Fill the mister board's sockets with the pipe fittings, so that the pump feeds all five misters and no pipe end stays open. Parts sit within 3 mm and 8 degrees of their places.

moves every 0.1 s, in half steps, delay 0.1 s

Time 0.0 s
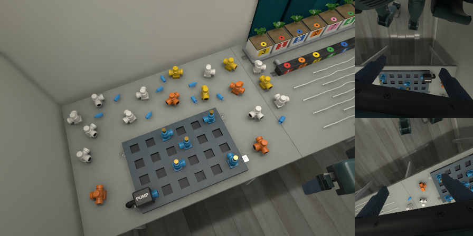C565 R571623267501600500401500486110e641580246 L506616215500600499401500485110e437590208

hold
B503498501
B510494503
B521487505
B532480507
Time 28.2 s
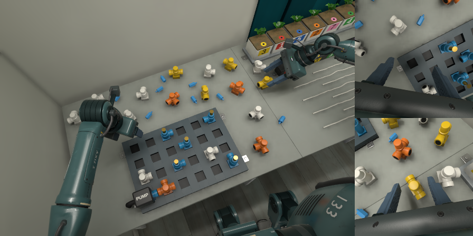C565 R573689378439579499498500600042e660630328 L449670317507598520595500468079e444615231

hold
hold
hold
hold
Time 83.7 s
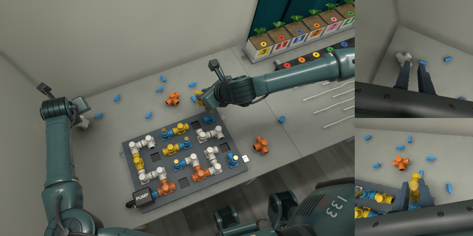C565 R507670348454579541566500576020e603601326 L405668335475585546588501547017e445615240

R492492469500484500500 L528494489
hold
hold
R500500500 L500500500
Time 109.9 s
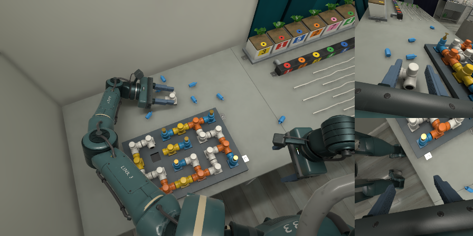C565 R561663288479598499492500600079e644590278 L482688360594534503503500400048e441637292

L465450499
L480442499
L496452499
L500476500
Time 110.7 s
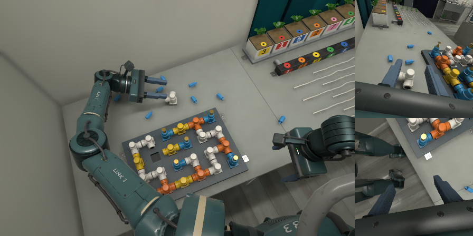C565 R561663288479598499492500600079e644590278 L477677360594534503503500400048e438631290

L512480501500500515500
L514486502500502525500
L510502501498500532500e489466493
L508510500499500537500
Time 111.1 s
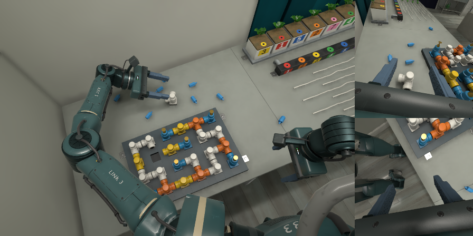C565 R561663288479598499492500600079e644590278 L480675360588548502503500400075e435626288

L506512500498500539500
L504512501498500539500
L502510501498500539500
L502510501498500539500
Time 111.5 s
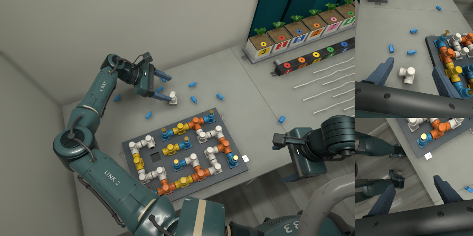C565 R561663288479598499492500600079e644590278 L481677360569573501502500400080e434621287

L504510501501500537500
L504516501500500531500
L504520501500500525500
L502514501498500514500
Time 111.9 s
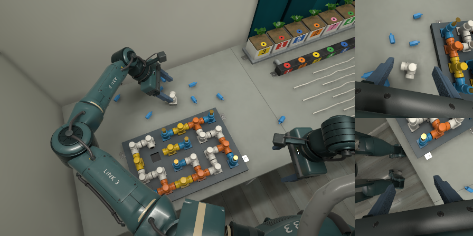C565 R561663288479598499492500600079e643590278 L481680360553585501502500400080e435618289

L502504501
hold
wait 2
L502522499500500500460
L503540497500500500460
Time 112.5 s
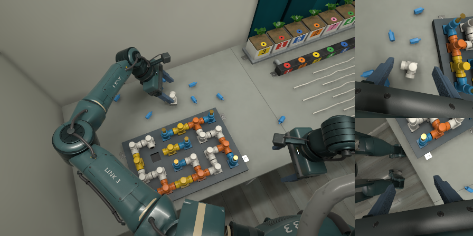C565 R561663288479598499492500600079e644590278 L482681360551586501502500400080e436618289

L502542499500500500460
L500528500500500500460
L500514500500500500460
L500504500500500500467
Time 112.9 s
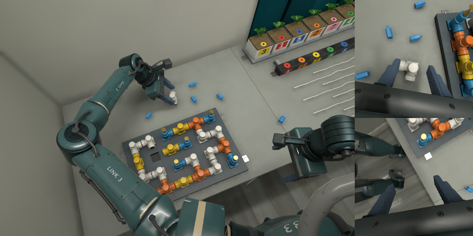C565 R561663288479598499492500600079e644590278 L482689360551586501502500400042e436620290

L500500500
hold
hold
L500500500500500500497
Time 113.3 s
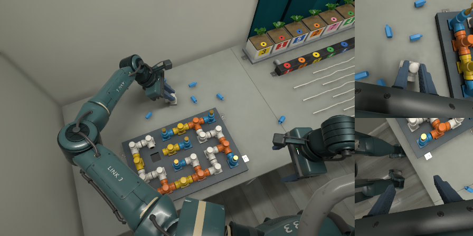C565 R561663288479598499492500600079e644590278 L482689360551586501502500400020e436620290

hold
hold
L499470496500502500500
L499442489500508500500e490476491
L494426474502520501500
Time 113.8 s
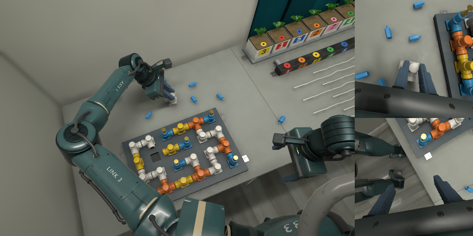C565 R561663288479598499492500600079e643590278 L482681359551586499498500400020e435618289

L491430456500534500500
L486440443500540500500
L484450436500540500500
L482460427500540500500
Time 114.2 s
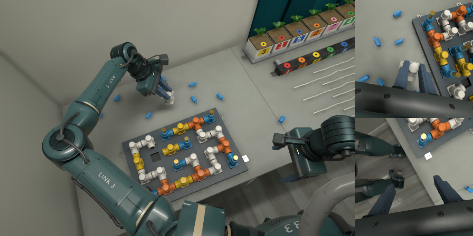C565 R561663288479598499492500600079e643590278 L479669346549586486471501404020e432615284

L481466423498540499500
L481472423498540499500
L479476422498540499500
L478480420500540500500
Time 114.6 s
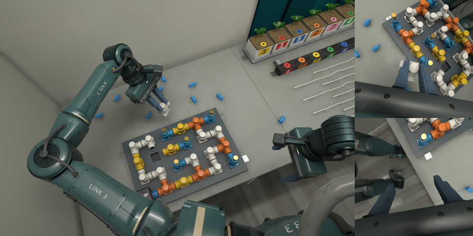C565 R561663288479598499492500600079e643590278 L475664332544586473448500415020e427615276

L478486420499540502500
L478494418498542501500
L478502420498540499500
L479518424498540499500
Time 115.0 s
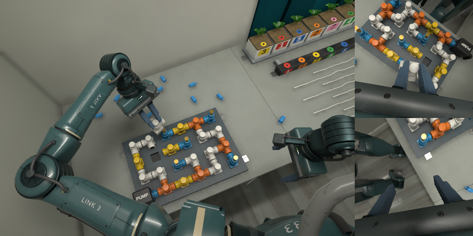C565 R561663288479598499492500600079e643590278 L470663313533586461424500436020e423616267

L479534428500540500500
L482552444500540500500
L485564461499538502500
L491568479498528501500
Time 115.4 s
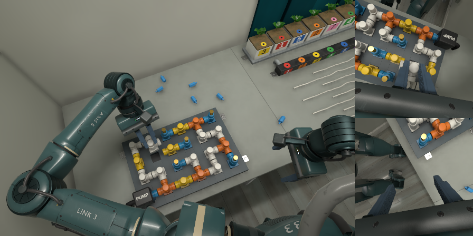C565 R561663288479598499492500600079e643590278 L467672303522586454410500457020e421617262

L496560491498518499500
L498536499500508500500
L500512500
hold
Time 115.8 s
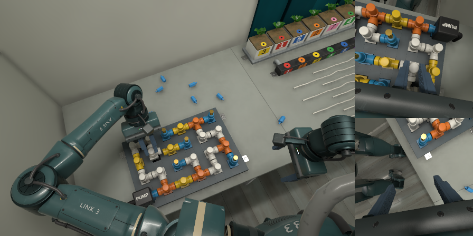C565 R561663288479598499492500600079e643590278 L467680302518586452406500465020e422618264

hold
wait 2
L501500502
hold
hold
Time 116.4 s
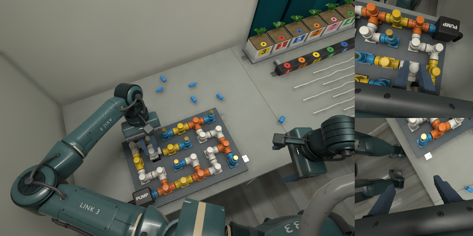C565 R561663288479598499492500600079e643590278 L467680302518586452407500464020e422618264

hold
L504504499
L506508500501498498500
L504514499
L500518500
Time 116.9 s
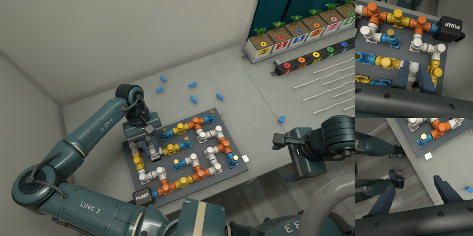C565 R561663288479598499492500600079e643590278 L468682302519586452407501463020e422618264

L500520500
L500520500
L500520500
L502520501
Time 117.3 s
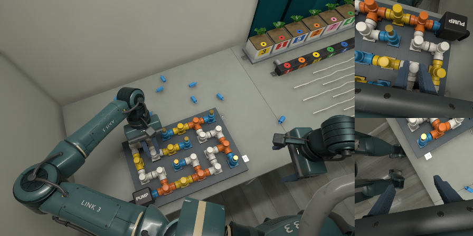C565 R561663288479598499492500600079e643590278 L468686302519586452407500463020e422619265

L502512501
L500506500
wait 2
L500504500500500500540
L500502500500500500540
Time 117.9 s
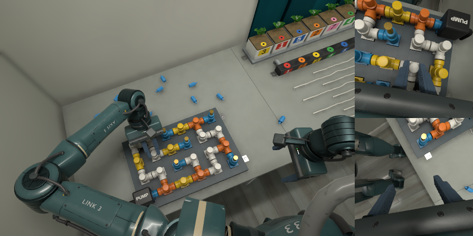C565 R561663288479598499492500600079e643590278 L468687302519586452407500464021e422619266

L500496500500500500540
L502482501502500501540
L509462504502498501540
L524446510502496501500
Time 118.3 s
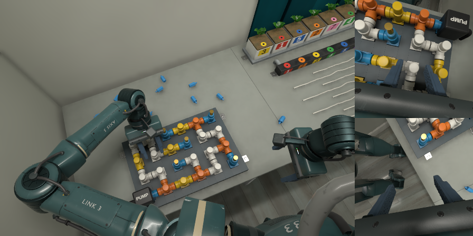C565 R561663288479598499492500600079e643590278 L468685302519586453407500463053e422618265

L555446525506488502500
L585456539509480504500
L604470546509474504500
L609482549511474507500
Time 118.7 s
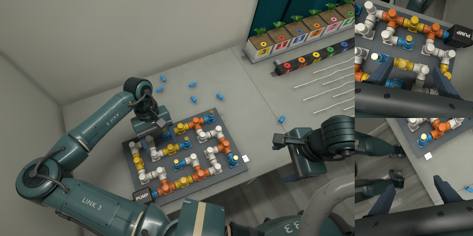C565 R561663288479598499492500600079e643590278 L484674309522589460412500452079e425617273

Re500500500 L609494549511474507500e541490573
L609498549511472507500e549486575
L609500551511472507500
L609502551511472507500
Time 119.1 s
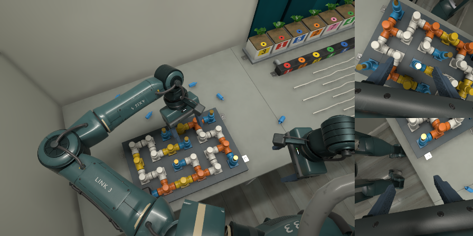C565 R561663288479598499492500600079e643590278 L503673318523592469422499438079e435615289

L607502549511472507500
L607502549511474507500
L607500549508474508500
L603498548508472508500
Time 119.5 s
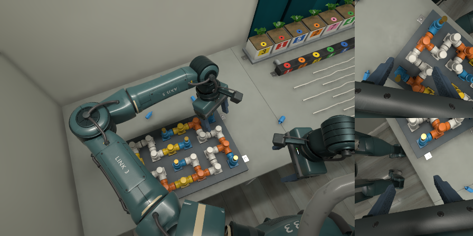C565 R561663288480598499492500600079e643590278 L526674328523595480435500424079e451614304

L592482543508472510500e583474547
L574466534508474508500
L542450521507482506500
L514448508503490503500
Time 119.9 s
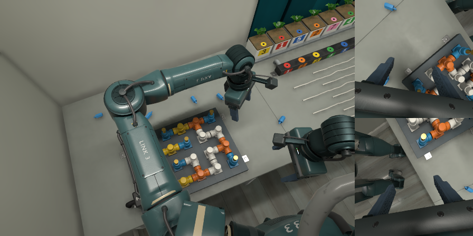C565 R561663288479598499492500600079e643590278 L543669336519598489450500413079e466609311

L499464502
hold
hold
hold
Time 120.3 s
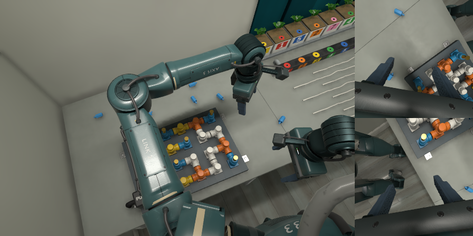C565 R561663288479598499492500600079e643590278 L544663337518598490453500412079e466607311

hold
hold
hold
hold
